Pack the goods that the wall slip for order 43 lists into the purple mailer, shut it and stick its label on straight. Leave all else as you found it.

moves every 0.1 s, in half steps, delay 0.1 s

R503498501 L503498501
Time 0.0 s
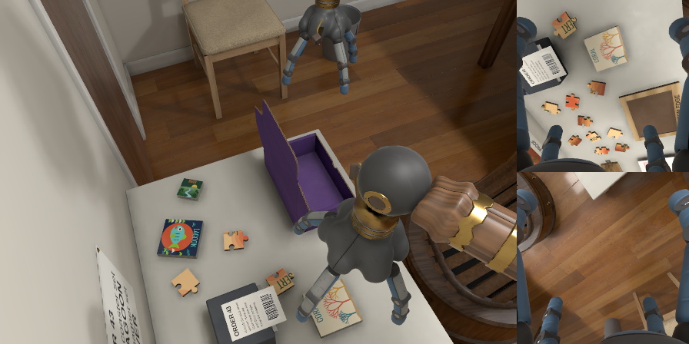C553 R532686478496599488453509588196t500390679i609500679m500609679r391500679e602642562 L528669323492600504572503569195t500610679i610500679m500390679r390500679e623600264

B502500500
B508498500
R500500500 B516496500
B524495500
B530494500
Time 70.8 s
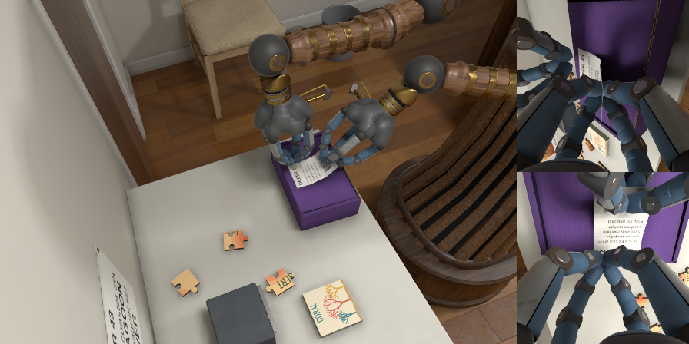C553 R510696408516598491453500412008t500486679i514500679m500514679r487500679e590629464 L532699409434572480528549583001t500509677i511500677m501489677r491499678e682648407

R516520481515498502500 L502506503506500482500m499524483
R510520494508498502500e487488494 L502502503504500488500
R504518500503500501500e487492501 Lt500487492i481500488m499519488r522501485
R502514503 Lt500493496i489500494m499511494r513501493
R504510502 Lt500499500i498500499m500502499r503500499
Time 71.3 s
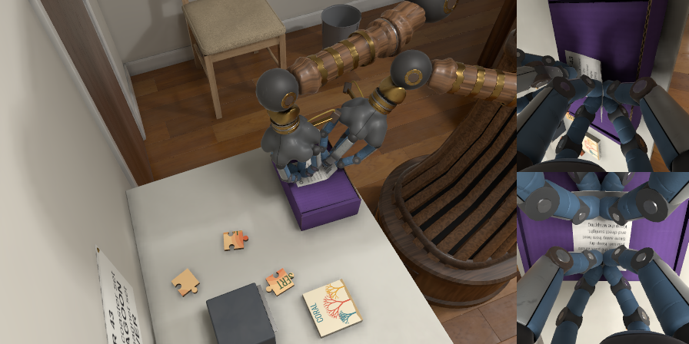C553 R513702403516599505455512412007t500486679i514499679m501512678r487499678e587624459 L532701409445582483534541585001t500509677i511499677m501489677r491499678e674649403

Ri500501500r498501501 Lt500501500i501500500m500499500r499500500
Rm498503501r498502501 Lt500501499i501500499
Lt500502499i501500499m500499499r498499499
Rm497504502r497503502 Lt500502499i502500499m500498499r497499499
Rm497505502 Lt500506500i505500500m500495500r491499499
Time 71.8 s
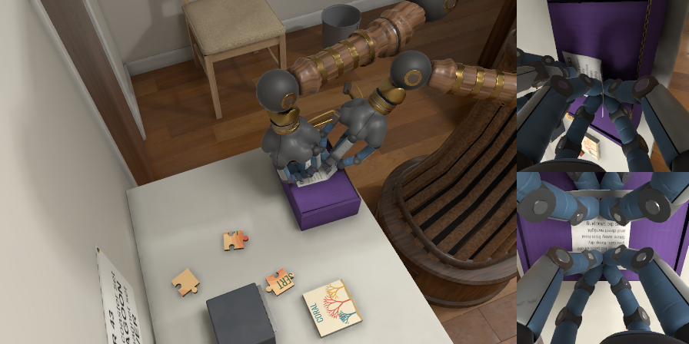C553 R512703402516599505454512412006t500486679i514499679m501512678r488498678e587624459 L532701409445582483534541585005t500512678i513500677m501487677r489500679e674649403

Lt500507501i505500501m500495501r490499500
Rm497505503r496504503 Lt500507502i504500502r489499501
Rm497506503 Lt500508504i503500502m499498502r488498503
Rm496506503r495504503 L505494504499500503500t500510504i504500501m499497501r486497504
Rm497506503 L506496506498500508500t500510503m499497501r496500502
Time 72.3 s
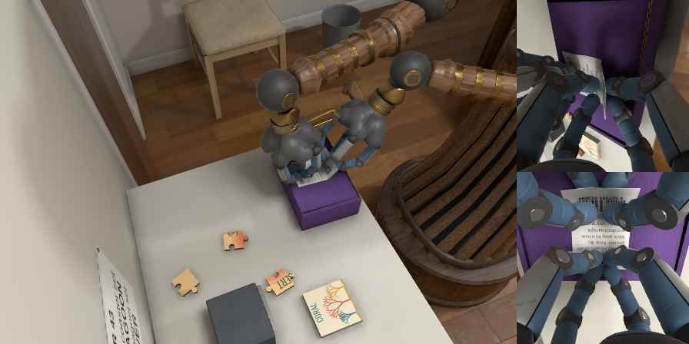C553 R513703403516599505454512412007t500486679i514500679m501512678r488499678e587624459 L532701409445582483534541585015t500516677i519500678m501482678r480500677e674649403

Rr494505503 L508496509497500514500t500511502i504500500m500496500
Rm497506504 L512496512494500520500
Rm498507504 L515496510490500527500t500508500i503500500m500496500r500500499
Rr493505504 L522496513490502530500
Rm497508504r492506504 L524496513492502526500
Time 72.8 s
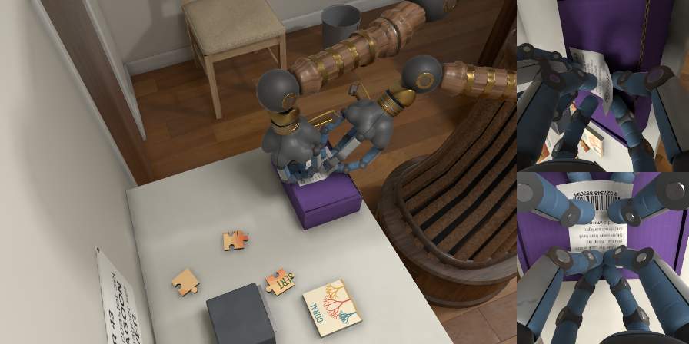C553 R513703402516599505454512412006t500486679i514500679m500511678r488499678e587624459 L533700409433572479527550583030t500527679i523500679m500477679r476500679e683648408

Rm497509504 L517498509m500501500
Rr492505504 L505498504499500505500t500494498i493500497m500507497r507500497
Rm498508504 Lt500485494i484500492m500517492r517500492
Rr492504504 Lt500479490i475500485m500524485r525500485
R502510503 Lt500501502i507500503m500493503r493500503
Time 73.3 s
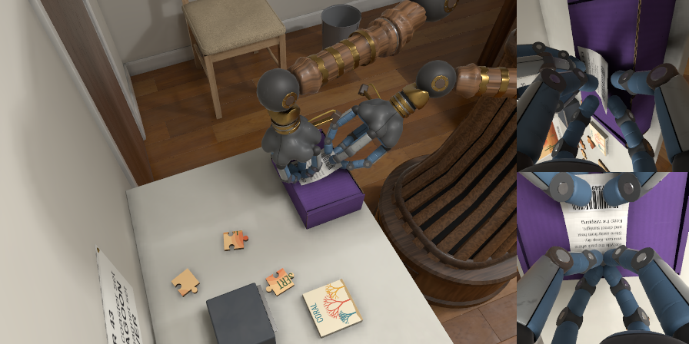C553 R513702403516599505454512412007t500486679i514500679m499513678r488500678e587624459 L536700411425562477521555581023t500525677i518500676m500482676r482500676e691647412

Rm498509504r491504504 Lt500508506r486500507
Rm498509505 Lr484499508
Rm499509505 Lt500505503r492500504
Rr490504505 L500500500t500501500r499500500
Rm499510505
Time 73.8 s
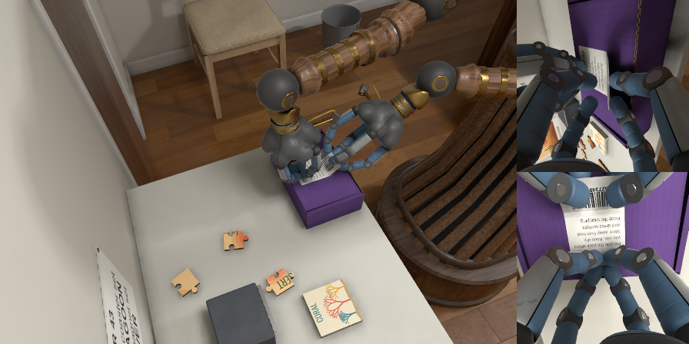C553 R513702402516599505454512412007t500486679i514500679m499513678r487501678e587624459 L536700411425562477521555581029t500525679i524500678m500476679r473500680e692647412

Rr490503505 L505498501r502500499
L509498504
L510498505
Rm500511505 L510500505
L508500502
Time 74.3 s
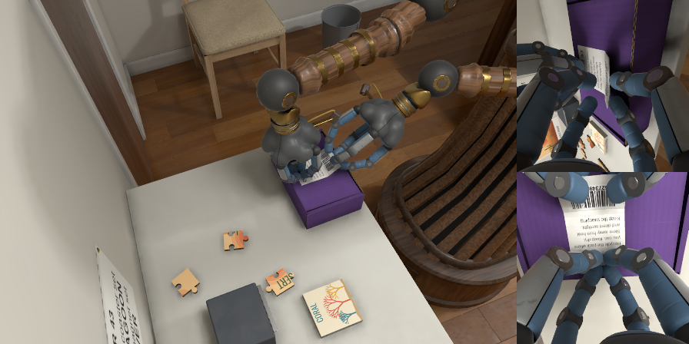C553 R513702402516599505454512412007t500486679i514500679m499513679r487501678e587624459 L537700411425562477521555581030t500525679i525500679m500475679r475500679e693646413

hold
Rr489502505
L501500502
Rm500512505
hold
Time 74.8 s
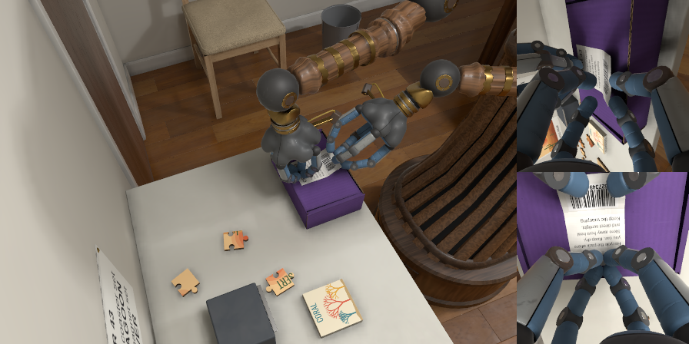C553 R513702402516599505454512412007t500486679i514500679m499513678r487501678e587624459 L538700412425562477521555581030t500525679i525500679m500475679r475500679e694646413

Rr488502505
L501500502
hold
Rm501512506
Rr488501506
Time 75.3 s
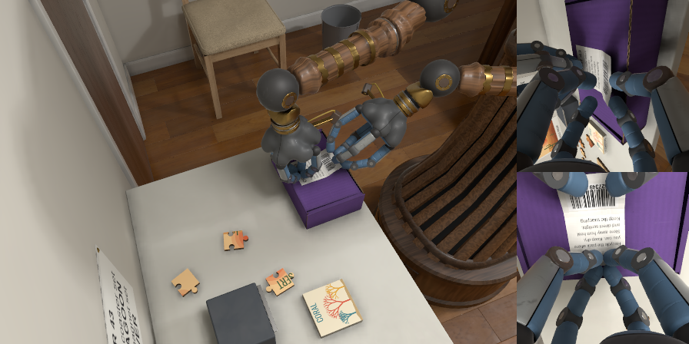C553 R513702402516599505454512412008t500486679i514500679m500513678r487501678e587624459 L538700412425562477521555581030t500525679i525500679m500475679r475500679e694646413

hold
Rm501513506 L504500502
L516498507
R504506502t500495500i504500499m501518505r483501505 L525496511
R505494504t500492500i508500500m501523505r477501505 L531496512
R511486507498498501500t500496500i504500500m501518505r482501505 L534496514e529494506
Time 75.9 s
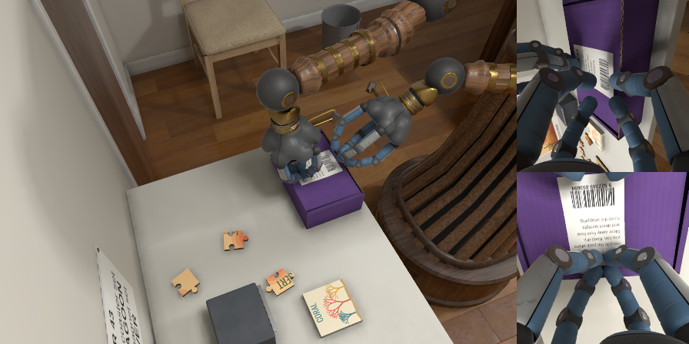C553 R513702402516599505454512412015t500484679i515500678m500518680r483501680e587624459 L542699413425562477521555581030t500525679i525500679m500475679r475500679e697645414

R527488514497498507500t500494500i507500500m500517502r482500502 L541492517e534492503
R540492520496496509500t500490500i510500500m500513499r484499499 L552488516500500500500t500504500i505500500m500495500r496500500e543488502
R548494525496494512500i510500500m499501496r499499496 L561484512502500499500t500508500i508500500m500492500r492500500e552482506
R549496524494494513500m499494497r506499497 L566478497505502497500t500503500i504500500m500496500r496500500e559480504
R549498524494496513500r510499497 L563470469510504494500t500506500i507500500m500493500r493500500
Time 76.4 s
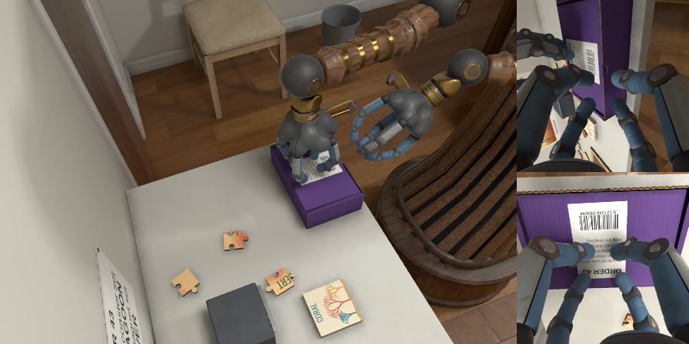C553 R521699407507600502457505410047t500471679i528500678m500537681r462501681e598633466 L556696417426563479522554581040t500531679i530500678m500471679r471500679e709642416

R540502520497496511500m500494498 L556464443514504492500t500509500i510500500m500490500r490500500
R526510512500496507500m500497499r503500499 L554460430515506491500i509500500m500491500r491500500
R513518506499498503500 L553462428515506491500
R507522503 L548464433514504492500
R501516502 L541468445512504493500
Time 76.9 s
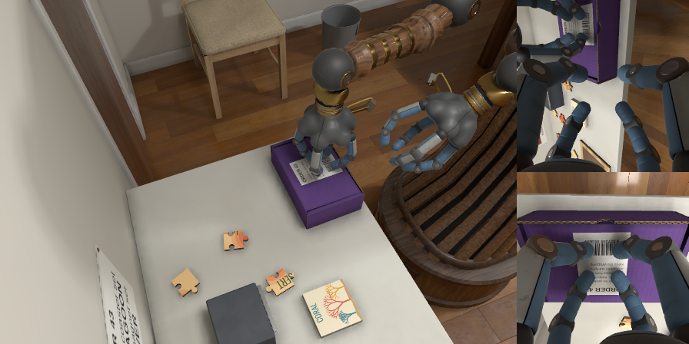C553 R529702410500600500459500409040t500470679i530500679m500530679r470500679e608640476 L571687400430571491530540586059t500540679i539500679m500461679r461500679e724637411

R501508502 L530476461509504495500
R502500503 L519486477505502497500
R502486503m500501501 L508494490
R501466506498500501500t500495500i505500500m500507501r494500501
R502446508497500502500t500492500i508500500m500509500r492500500
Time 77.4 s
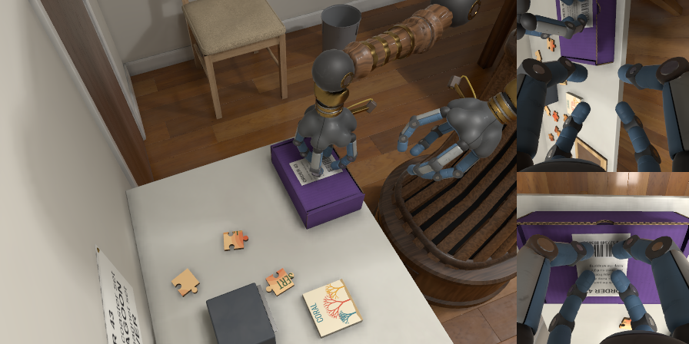C553 R529700410499600499459499409042t500469679i530500679m500531679r469500679e609641477 L577682393432574498534534588060t500540679i540500679m500460679r460500679e728635408

R504438519494502509500t500496500i504500500m500504500r496500500
R507440535487504517500t500494500i507500500m500506500r494500500
R511444549480504524500
R512444554476504526500i504500500
R513446556476504526500
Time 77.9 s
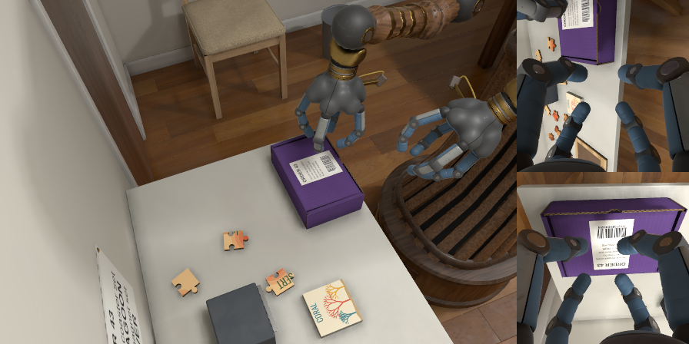C553 R530685417485598488458482411059t500461679i539500679m500539679r461500679e616645487 L577682393432574497534534588060t500540679i540500679m500460679r460500679e728635408

R510450555477504528500
R507456547480504524500
R506466534484504517500
R505478520490502511500
hold
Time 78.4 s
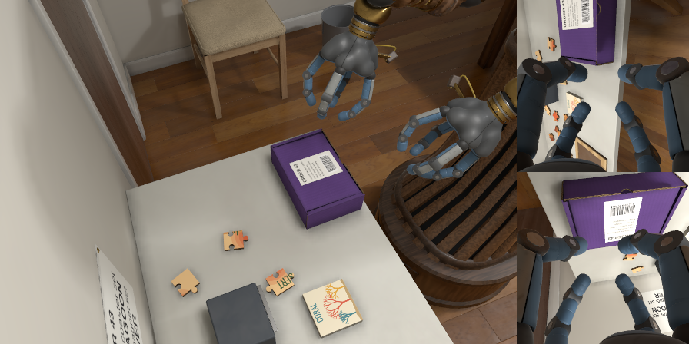C553 R531673429464589472462458418061t500460679i540500679m500540679r460500679e630649509 L577682393432574497534534588060t500540679i540500679m500460679r460500679e728635408

hold
hold
hold
hold
hold
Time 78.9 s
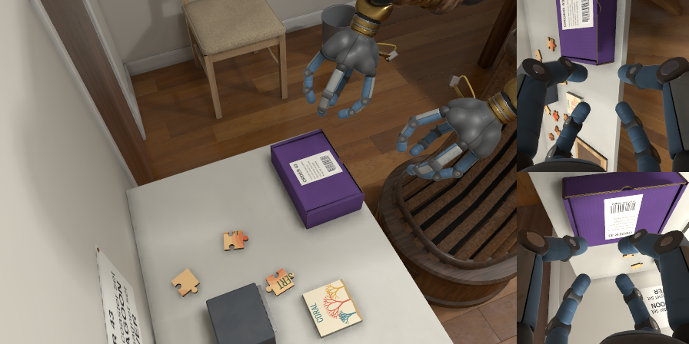C553 R531673429463588471462457418061t500460679i540500679m500540679r460500679e631649511 L577682393432574497534534588060t500540679i540500679m500460679r460500679e728636408

hold
R501498502
hold
hold
hold
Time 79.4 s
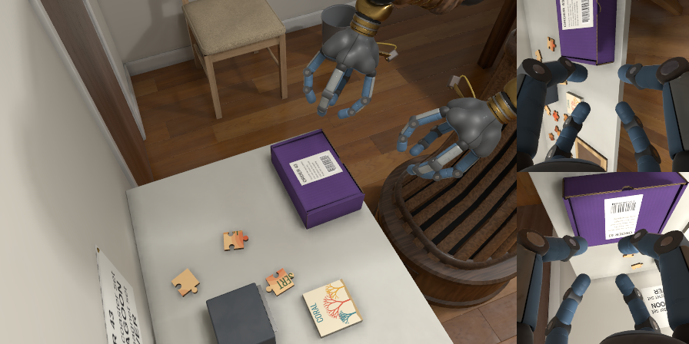C553 R531672429463588471462457418061t500460679i540500679m500540679r460500679e631649511 L577682393432574497534534588060t500540679i540500679m500460679r460500679e728636408

done
